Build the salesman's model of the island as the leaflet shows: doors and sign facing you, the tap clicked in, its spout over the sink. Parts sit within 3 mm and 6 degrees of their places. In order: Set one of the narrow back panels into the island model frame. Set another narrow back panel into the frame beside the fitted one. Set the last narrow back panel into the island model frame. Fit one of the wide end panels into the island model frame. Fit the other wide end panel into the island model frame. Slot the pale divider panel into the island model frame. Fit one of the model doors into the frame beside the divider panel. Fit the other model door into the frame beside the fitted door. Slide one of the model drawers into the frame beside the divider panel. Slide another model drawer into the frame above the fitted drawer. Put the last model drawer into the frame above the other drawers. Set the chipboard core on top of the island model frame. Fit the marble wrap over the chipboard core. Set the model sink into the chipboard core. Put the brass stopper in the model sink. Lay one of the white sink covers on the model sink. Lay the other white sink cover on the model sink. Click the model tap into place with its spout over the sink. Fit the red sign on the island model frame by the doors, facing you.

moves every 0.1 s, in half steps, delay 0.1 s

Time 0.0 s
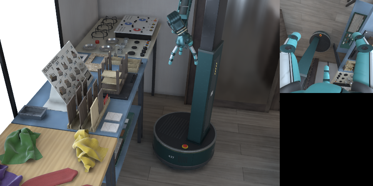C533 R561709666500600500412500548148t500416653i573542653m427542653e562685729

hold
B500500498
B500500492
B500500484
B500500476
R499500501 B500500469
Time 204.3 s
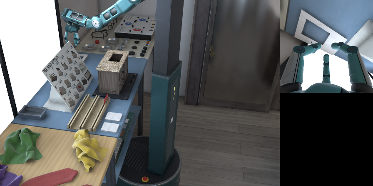C533 R379738781500600500484500401034t500474653i522513653m478513652e435678732

hold
hold
hold
hold
hold
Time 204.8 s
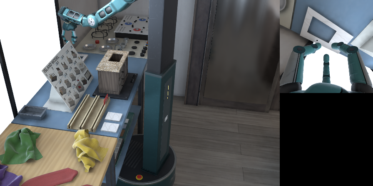C533 R375736786500600500482500402034t500474653i522513653m478513652e429678736

hold
hold
hold
hold
hold
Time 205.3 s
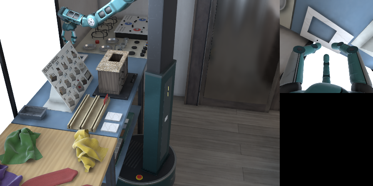C533 R374737786500600500482500402034t500474653i522513653m478513652e429678736

hold
R499510501e500508500
R499524501e500522500
R500536500e500536500
R500544500e500542500
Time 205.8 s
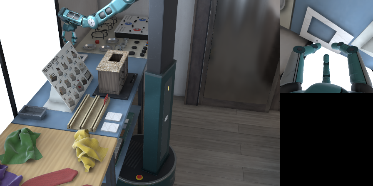C533 R375739786500600500482500402034t500474653i522513653m478513652e429680736

R500552500e500542500
R500550500e500542500
R500542500e500542500
R500538500e500542500
R500540500e500540500
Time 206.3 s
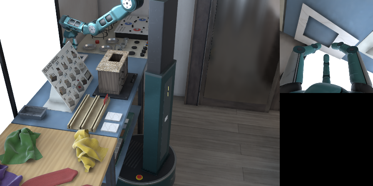C533 R375752786500600500482500402034t500474653i522513653m478513652e429692736

R500542500e500540500
R500540500e500542500
R500540500e500542500
R500538500e500542500
R500526500e500540500
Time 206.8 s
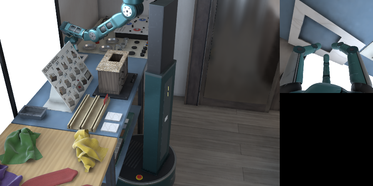C533 R375763786500600500482500402034t500474653i522513653m478513652e429703736

R500512500e500524500
hold
hold
R501500499
hold
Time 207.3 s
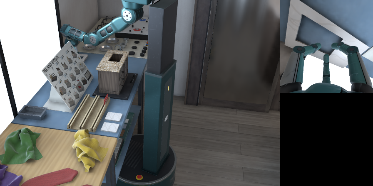C533 R375767786500600500482500402034t500474653i522513653m478513652e429709736

Rt500498500i502501500m498501500
R499500501t500492500i507504500m493504500
Rt500492500i508504500m493504500
R499500501
hold
hold
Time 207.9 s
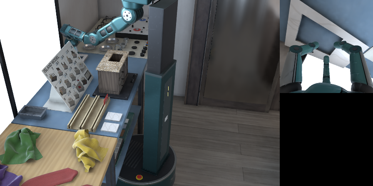C533 R375767786500600500482500402050t500467653i529517653m472516652e429708736

hold
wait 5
R503514497
R503528494
R501534496
R500534497
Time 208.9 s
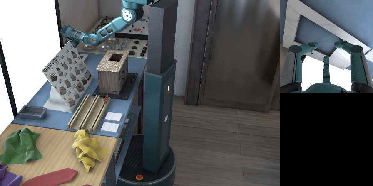C533 R375770786500600500482500402051t500466653i530517653m471517652e429709736

R500532500
R500526500t500497500i502501500m498501500
R500514500t500492500i507504500m493504500
Rt500487500i511506500m489507500
R500500500
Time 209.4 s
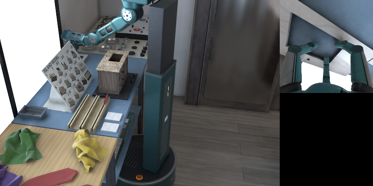C533 R375777785500600500482500402057t500463653i532518653m469518652e428708736

Ri507504500
Ri507504500m493504501
Ri507504500m493504501
Ri508505500m492505501
Ri509505501m491505501
Ri510506501m490506501
Ri511506501m489506501
Ri511507501m488507501
Ri512507501m487507501
Ri513508501m486508501
Ri514508501m485508501
Ri515509501m484509501
Ri516509500m484510500
Ri517510500m483510500
Rm482511500
Ri518511500m481511500
Ri519511500m480512500
Ri520512500m479512500
Ri521512500m478513500
Ri522513500
Ri523513500m476514499
Ri524514500
Rm475515499
Ri525515499m474515499
Ri526515499m473516498
Ri527516499m472516498
Ri528516499m471517498
Ri529517499m470517498
Ri530517498m469518497
Ri530518498
Ri531518498m468519497
Ri532519497m467519496
Ri533519497m466520496
Ri534520497m465520496
Rm464521496
Ri535520496m463521495
Ri536521496m463522495
Ri537521496m462522495
Ri538522495m461523494
Rm460523494
Ri539523494m459524493
Ri540523494m458524493
Ri541523494
Ri541524493
Ri542524493
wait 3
R503484500
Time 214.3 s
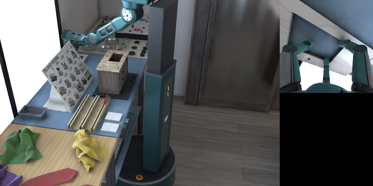C533 R375777785500600500482500402071t500453653i537521652m463521652e428708736

R506462500
R513438499501502501500
R524422496501504501500
R528412497500504500500
R525408500
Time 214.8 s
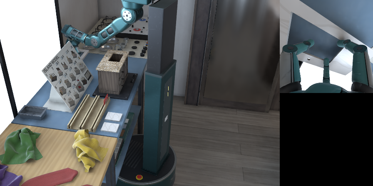C533 R378765785499600501481501402071t500453653i537521652m463521652e432713735

R517404506499504499500
R513404510
R508404517500504500500
R504406521500504500500
R498408524499504499500
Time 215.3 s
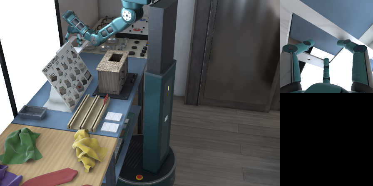C533 R383737788499600501477500403071t500453653i537521652m463521652e429706739

R494416525
R496434521500502500500
R497456514
R499478507500502500500
R499492501
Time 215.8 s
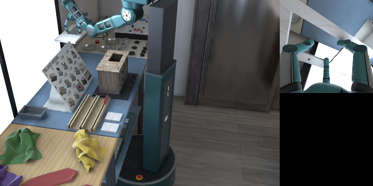C533 R382720793500600500475500403071t500453653i537521652m463521652e425697744

hold
hold
hold
B499500500
B498500500
B496500500
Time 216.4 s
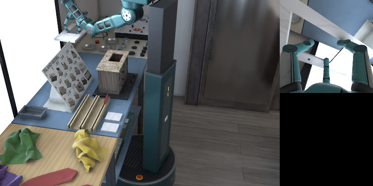C533 R382719793500600500475500403071t500453653i537521652m463521652e425696745

B495500500
B493500501
B492500501
B491500501
B491500501
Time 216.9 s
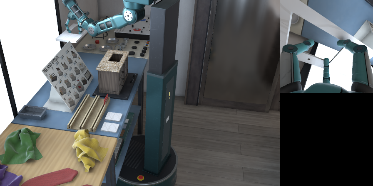C533 R385719792500600500474500403071t500453653i537521652m463521652e427696743

B490500501
B490500501
B490500501
B490500501
B491500500
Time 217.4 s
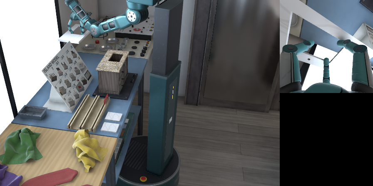C533 R389719789500600500475500403071t500453653i537521652m463521652e432696741

B492500500
B492500500
B493500500
B495500500
B497500499
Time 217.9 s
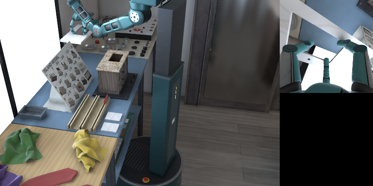C533 R393719787500600500475500403071t500453653i537521652m463521652e436696739

hold
hold
B499500499
B498500499
B497500500
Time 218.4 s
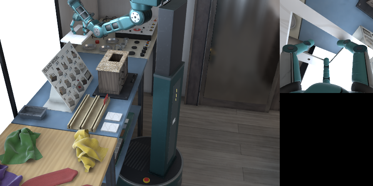C533 R394719787500600500475500403071t500453653i537521652m463521652e437696738

B496500500
B495500500
B494500500
B493500500
B492500501
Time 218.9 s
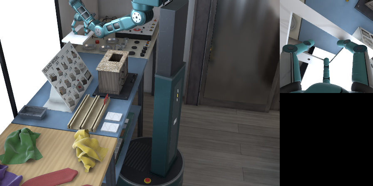C533 R396719786500600500475500403071t500453653i537521652m463521652e439696737

B491500501
B491500501
B491500500
B490500500
B490500500
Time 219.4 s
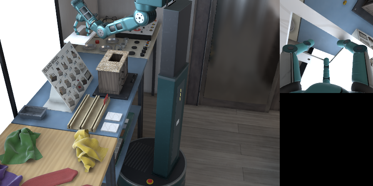C533 R401719784500600500475500403071t500453653i537521652m463521652e443696735

B490500500
B489500500
B489500500
B489500501
B490500500
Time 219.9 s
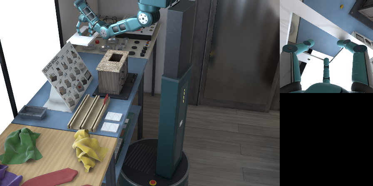C533 R406719781500600500475500403071t500453653i537521652m463521652e449696733

B490500500
B490500500
B491500500
B492500500
B492500500
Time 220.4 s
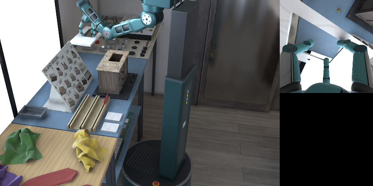C533 R411719779500600500475500403071t500453653i537521652m463521652e453696730

B492500500
B493500500
B495500500
B496500499
B496500499
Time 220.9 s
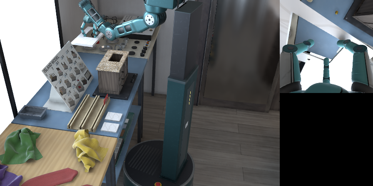C533 R414719777500600500475500403071t500453653i537521652m463521652e457696728

hold
B499500500
B498500500
B492500500
B482500500
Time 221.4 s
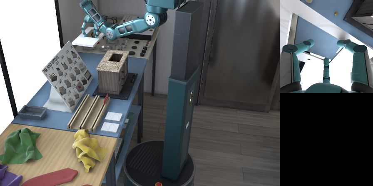C533 R415719776500600500475500403071t500453653i537521652m463521652e458696728

B470500500
B459500501
B450500501
B443500501
B438500501
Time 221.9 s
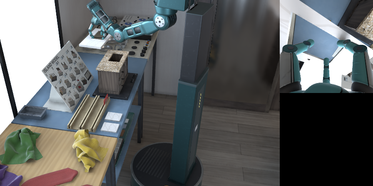C533 R431719769500600500474500403071t500453653i537521652m463521652e474696720

B436500501
B436500500
B439500500
B444500500
B452500499
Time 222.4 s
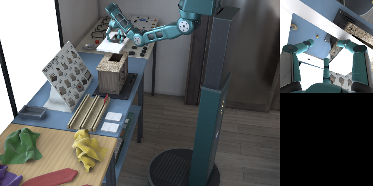C533 R462719753500600500474500403071t500453653i537521652m463521652e505696705

B460500499
B471500500
B483500500
hold
hold
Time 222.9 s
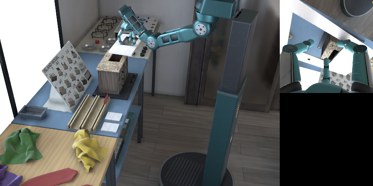C533 R480719744499600500474500403071t500453653i537521652m463521652e522696696

hold
hold
hold
hold
hold
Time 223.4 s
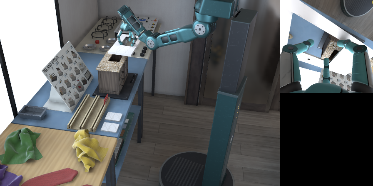C533 R479719745500600500474500403071t500453653i537521652m463521652e522696696

hold
R487504484
R476508465500498500500
R465510442500496500500
R456510428500494500500
